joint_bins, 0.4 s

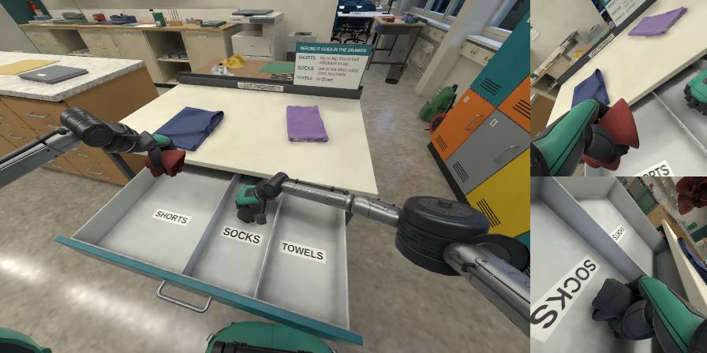R joints 74 10 -93 67 76 -35 -26, 528 115 657, 13 -3 -99, 19 98 0, 18, tips 16 29 125, 21 64 125, 4 61 125, -12 57 122, -28 58 109. L joints 39 75 -28 112 65 -61 23, 532 340 866, 0 0 -100, -99 14 0, 19, tips 16 -28 124, 21 -63 125, 4 -62 125, -13 -57 122, -27 -59 109. Torso joints 187. Base. Head 6 36. Camera 171 9 1232, 68 8 -73, 10 -100 -2

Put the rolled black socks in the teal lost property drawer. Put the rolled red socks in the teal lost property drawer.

128 129 128 130 127 128 130 132 127 110 130 128 147 131 127 148 131 127 149 130 126 145 129 128 128 128 128 128 128 128 48 128 128 128 128 128 128 128 128 128 128 128 128 128 128 128 128 128 128 128 128 128
